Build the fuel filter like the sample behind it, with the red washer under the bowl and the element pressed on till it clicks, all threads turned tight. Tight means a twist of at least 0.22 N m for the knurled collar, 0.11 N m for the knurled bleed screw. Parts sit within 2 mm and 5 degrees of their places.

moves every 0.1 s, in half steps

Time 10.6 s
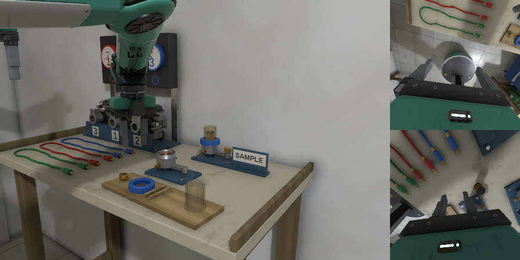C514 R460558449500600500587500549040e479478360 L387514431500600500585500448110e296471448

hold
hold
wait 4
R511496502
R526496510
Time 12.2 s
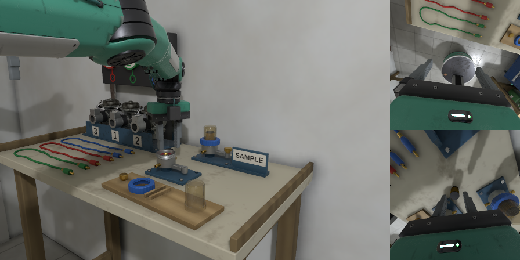C514 R482564458500600500587500549040e471490367 L387514431500600500585500448110e296471448

R498522496
R500514494
hold
hold
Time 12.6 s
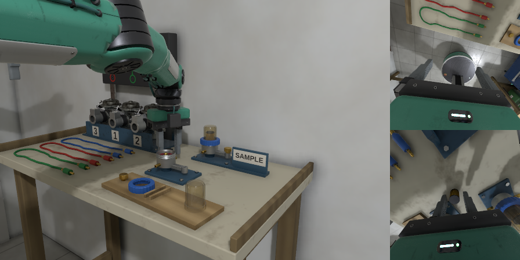C514 R482568458500600500587500549040e470492367 L387514431500600500585500448110e296471448

R500496497500500500460
hold
hold
hold
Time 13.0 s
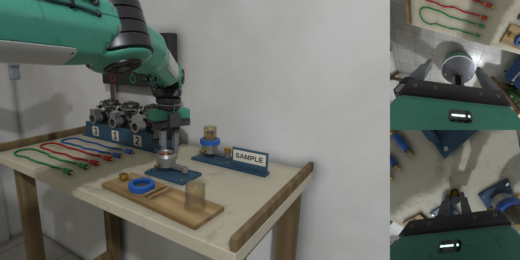C514 R482568458500600500587500549023e470492367 L387514431500600500585500448110e296471448

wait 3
R498498496
hold
hold
R498482496
R500464494
R500436494
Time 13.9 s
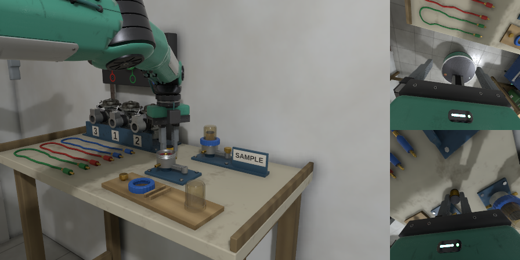C514 R482564458500600500587500549023e471490367 L387514431500600499585500448110e296471448

R498416487
R498420463
R500440436e562440442
R502462416e568448432
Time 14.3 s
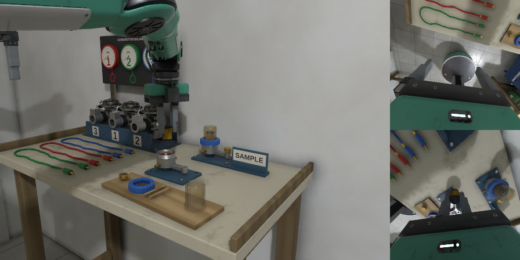C514 R482549451501600500587499549023e481477358 L387514431500600499585500448110e296471448

R500482409e564462428
R500502431
R499516459
R497520482
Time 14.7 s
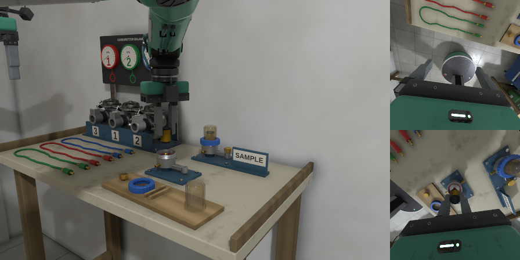C514 R482548437500600500587500549023e491471346 L387514431500600500585500448110e296471448

R498514493
R500506497
hold
hold
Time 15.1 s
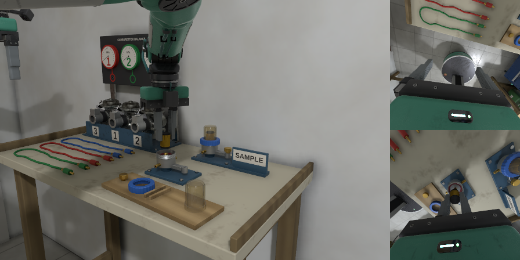C514 R482551436500600500587500549023e492472346 L387514431500600500585500448110e296471448

hold
hold
hold
R500498500
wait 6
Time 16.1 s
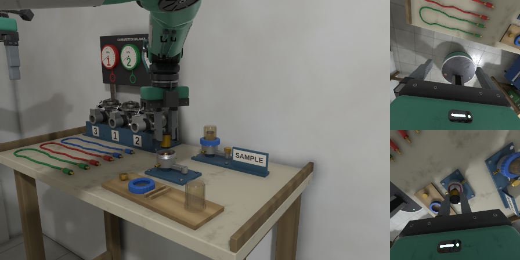C514 R482551436500600500587500549023e492472346 L387514431500600500585500448110e296471448

R499510499
R497522500
R497524500
R499522499
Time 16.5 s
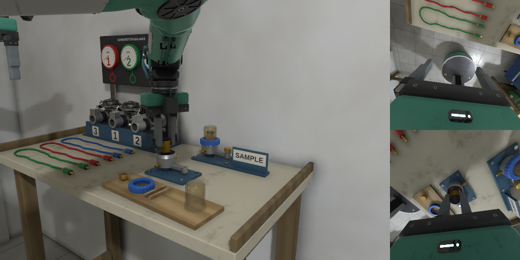C514 R482555437500600500587500548023e491474347 L387514431500600500585500448110e296471448

R500522497
R498524496
R498518496
R499522499
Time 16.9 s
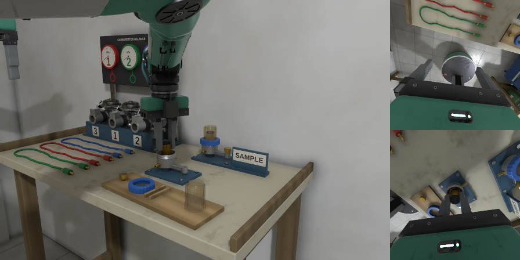C514 R482557436501600500587499549023e491476347 L387514431500600500585500448110e296471448

hold
hold
hold
R499512499
R499504499
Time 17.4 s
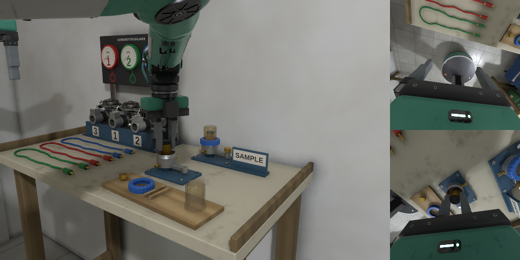C514 R482557436500600500587500549023e491476347 L387514431500600500585500448110e296472448

R499496499
R499492499
hold
hold
hold
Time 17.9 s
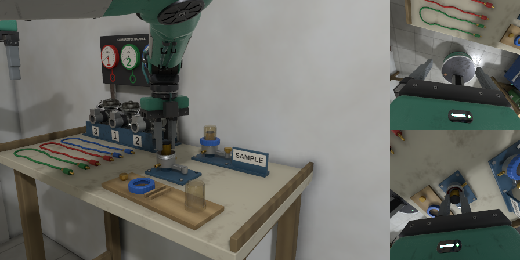C514 R482557436500600500587500549023e492476347 L387514431500600500585500448110e296471448

hold
R497492500501500501513
hold
hold
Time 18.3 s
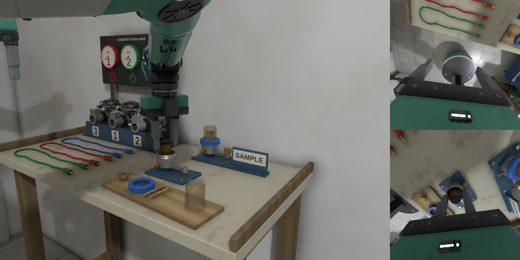C514 R482556437500600500587500549036e492475347 L387514431500600500585500448110e296471448

R500498497
R500490497
R500476497
R495460493500496500500
R487450488500488500500
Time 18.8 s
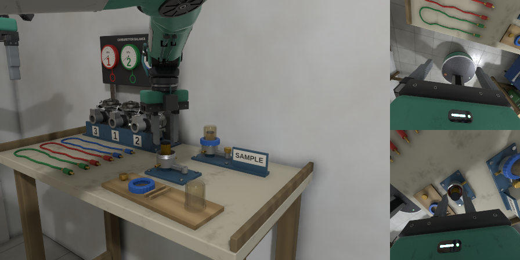C514 R481551436500600500587500550036e492473346 L387514431500600500585500448110e296471448

R467460474500472500496
R445482454500454500500e511476478
R427502441500440500500e515486474
R418510435500432500500e514496478
